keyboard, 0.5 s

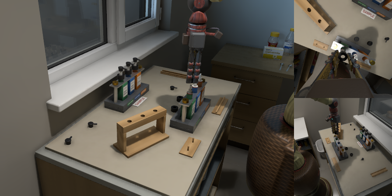R 188 428 1004, 1 100 0, 0 0 100, 31. Base. Camera 655, 2 47 88, 100 -3 0

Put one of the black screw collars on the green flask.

> d1 f29 x8
